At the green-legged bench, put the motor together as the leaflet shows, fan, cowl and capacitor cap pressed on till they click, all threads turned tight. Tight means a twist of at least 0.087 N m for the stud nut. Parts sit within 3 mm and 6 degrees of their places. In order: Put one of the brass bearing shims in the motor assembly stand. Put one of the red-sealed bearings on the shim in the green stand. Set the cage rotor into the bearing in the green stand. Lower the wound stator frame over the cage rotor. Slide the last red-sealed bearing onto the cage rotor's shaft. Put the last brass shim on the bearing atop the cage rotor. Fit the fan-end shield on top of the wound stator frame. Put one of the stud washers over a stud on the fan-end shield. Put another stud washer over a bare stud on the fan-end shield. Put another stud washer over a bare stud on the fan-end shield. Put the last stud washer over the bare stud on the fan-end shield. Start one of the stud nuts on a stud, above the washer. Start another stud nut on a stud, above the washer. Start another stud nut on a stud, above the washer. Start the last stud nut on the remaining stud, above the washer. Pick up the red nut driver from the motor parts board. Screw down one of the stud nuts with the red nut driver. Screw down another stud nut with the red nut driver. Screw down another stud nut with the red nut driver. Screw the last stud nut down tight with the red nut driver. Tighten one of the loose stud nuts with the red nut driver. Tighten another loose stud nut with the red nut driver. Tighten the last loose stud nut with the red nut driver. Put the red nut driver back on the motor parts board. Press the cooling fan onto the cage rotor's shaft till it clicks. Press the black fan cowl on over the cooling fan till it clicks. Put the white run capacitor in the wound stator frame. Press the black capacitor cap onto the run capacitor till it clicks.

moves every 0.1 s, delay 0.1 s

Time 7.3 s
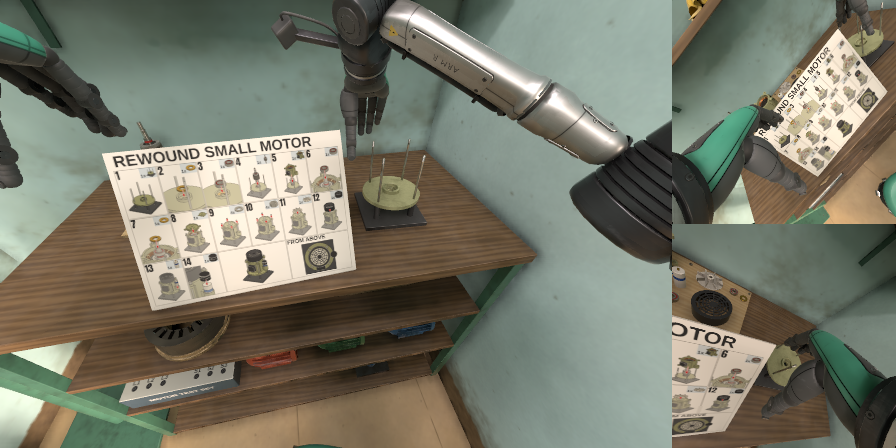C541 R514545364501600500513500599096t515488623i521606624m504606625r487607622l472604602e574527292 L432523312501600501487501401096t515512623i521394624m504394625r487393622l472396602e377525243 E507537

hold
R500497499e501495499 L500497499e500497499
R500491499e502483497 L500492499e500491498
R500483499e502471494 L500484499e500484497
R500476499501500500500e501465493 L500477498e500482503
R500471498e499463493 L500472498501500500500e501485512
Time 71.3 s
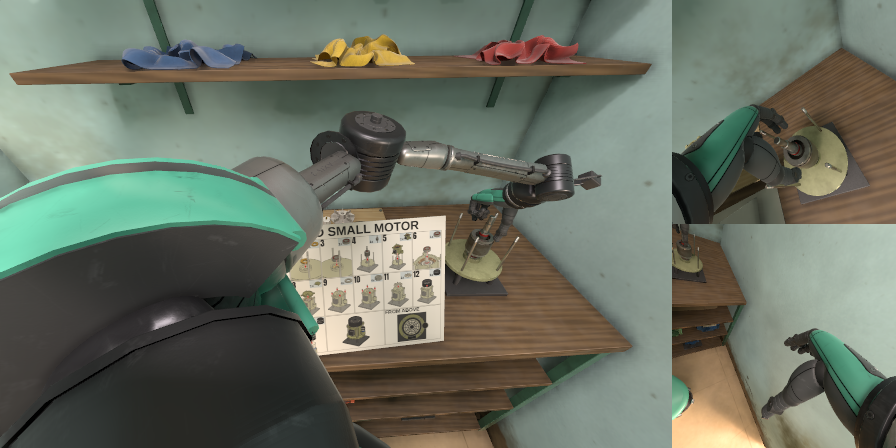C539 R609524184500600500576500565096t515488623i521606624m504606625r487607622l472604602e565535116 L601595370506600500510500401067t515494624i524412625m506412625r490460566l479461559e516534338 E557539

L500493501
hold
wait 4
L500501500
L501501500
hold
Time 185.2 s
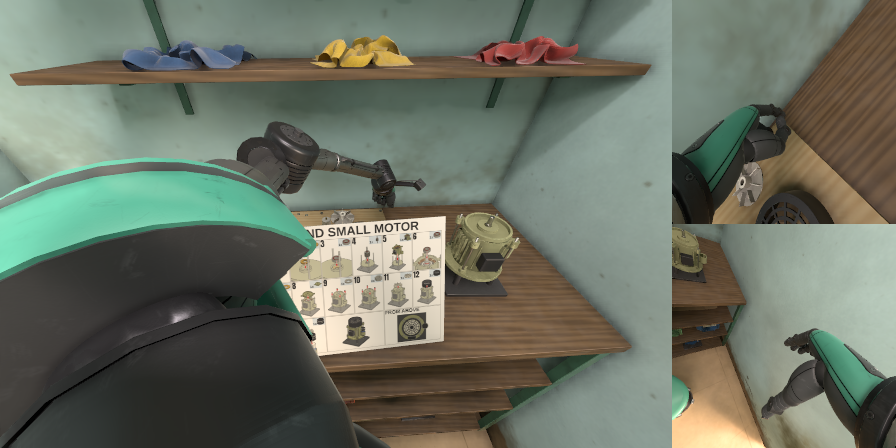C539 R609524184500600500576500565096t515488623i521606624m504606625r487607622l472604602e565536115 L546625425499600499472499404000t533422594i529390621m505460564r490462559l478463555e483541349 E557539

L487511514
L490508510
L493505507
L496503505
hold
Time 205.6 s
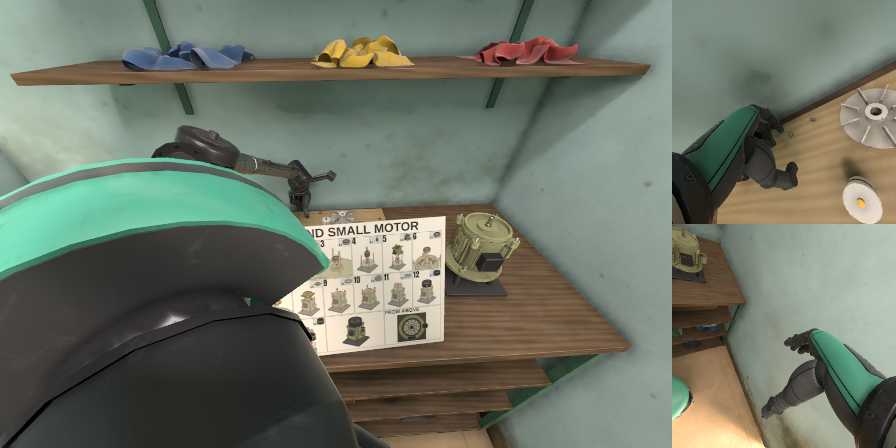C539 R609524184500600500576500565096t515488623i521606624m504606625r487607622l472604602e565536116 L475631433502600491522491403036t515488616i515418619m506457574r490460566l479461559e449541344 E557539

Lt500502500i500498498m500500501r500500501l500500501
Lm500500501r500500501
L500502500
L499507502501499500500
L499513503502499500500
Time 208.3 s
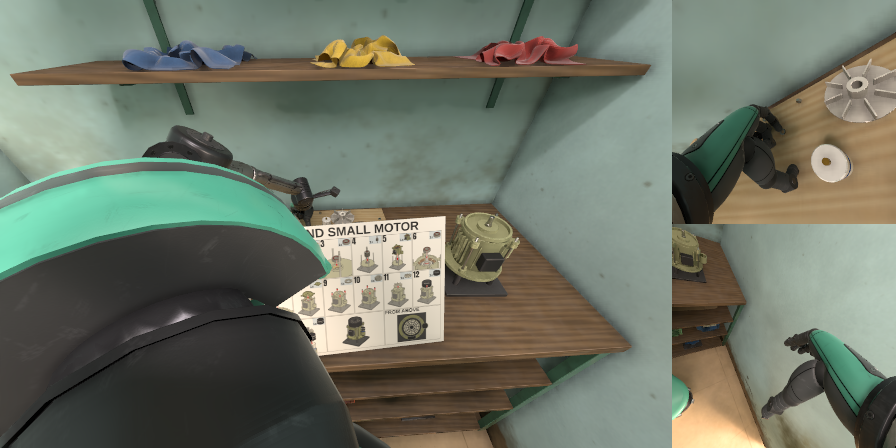C539 R609524184500600500576500565096t515488623i521606624m504606625r487607622l472604602e565536116 L477639424501600495523495403039t515491616i515416616m506456574r490460566l478461560e446541342 E557539

L501501494
L501501496i500501500
hold
hold
hold
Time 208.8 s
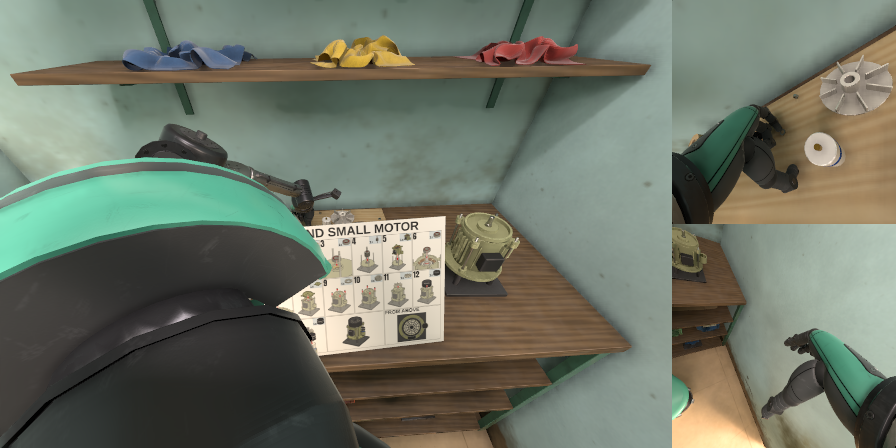C539 R609524184500600500576500565096t515488623i521606624m504606625r487607622l472604602e565536116 L478639422501600495523495403039t515491616i515417616m506456574r490460566l478461560e444540342 E557539

L499494502500500500500t500494492i501505492
L498488504501501500500t501489491i502510492
L497487509503501500500t502489492i502510493
L496491513504501501500t501491497i501509498
L496496514504500501500t501490499i501510499
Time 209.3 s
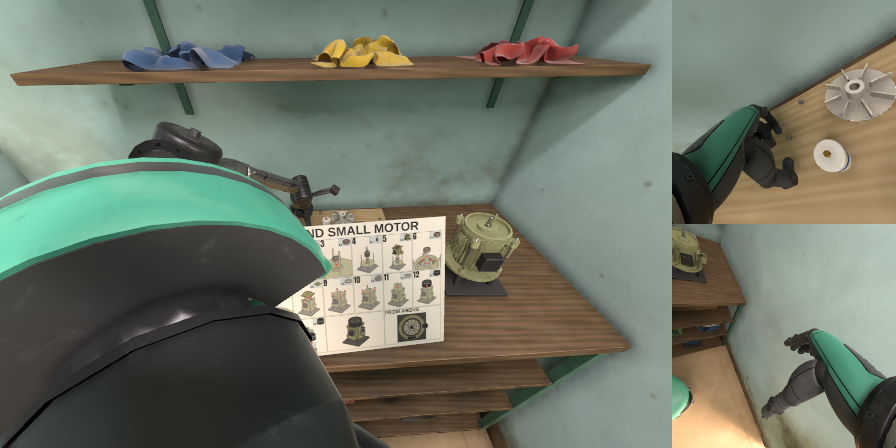C539 R609524184500600500576500565096t515488623i521606624m504606625r487607622l472604602e565536116 L477635424501600498522498403024t516480607i517427608m506456574r490460566l478461560e443539341 E557539

L497500511504500501500t501491500i501511500
L498502508i501505500
L498501506502500500500t501496500i501504500
Lt500501499i501502499
Lt500499497i502509496m500500498r500500498l501500498
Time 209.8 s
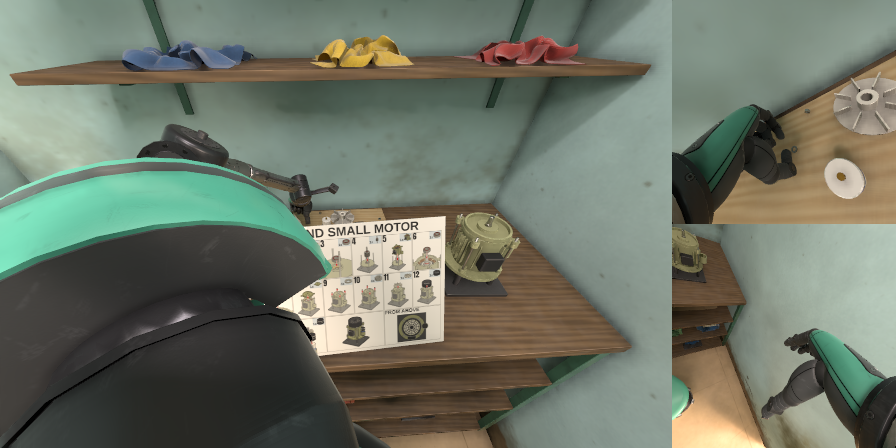C539 R609524184500600500576500565096t515488623i521606624m504606625r487607622l472604602e565536115 L476635429500600502522502403008t518470607i518437608m506456574r490460566l478461560e445540342 E557539

Lt500500499i500501500m500500501r500500499l501500500
Lt500498500i499500500m500500501
L500501500t501493499i500503499m500500499r500500499l500500499
L500506499t500499501i499499501m499500500r500500501l500501500
L500511498t500500501i500498501m499500500
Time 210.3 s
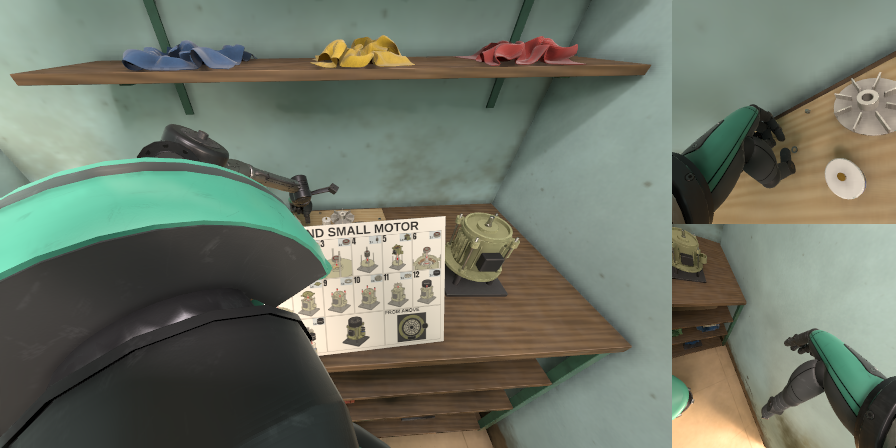C539 R609524184500600500576500565096t515488623i521606624m504606625r487607622l472604602e565536116 L476635429500600503522503403002t518466605i519442606m506456573r490460565l479461559e445540342 E557539

L500514499i499496502m500500501l500500501
L500514500501500501500
L501511500
L500508500
L500504500
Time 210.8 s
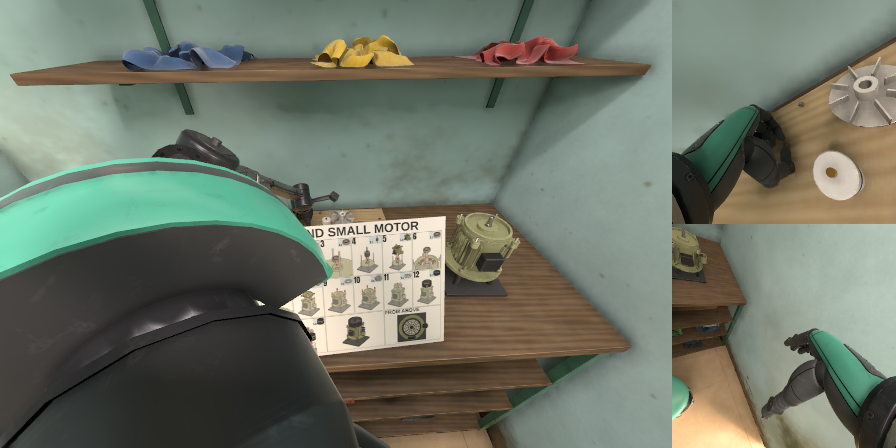C539 R609524184500600500576500565096t515488623i521606624m504606625r487607622l472604602e565536115 L476641428499600503522504403005t518468607i518439608m506457574r490460566l478461560e448543343 E557539

L500503499
hold
L500503500499500500500
hold
hold
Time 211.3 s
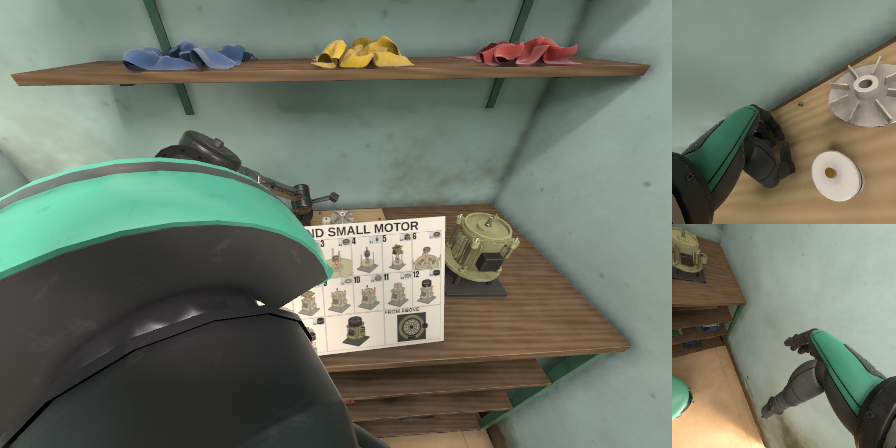C539 R609524184500600500576500565096t515488623i521606624m504606625r487607622l472604602e565536116 L476642429499600503522503403005t518468606i518439607m506457574r490460566l478461560e448543344 E557539

Lt500497500i500502500
L500502499t500495500i501505500
hold
hold
L500501500i500504500
Lt500502500i500501500
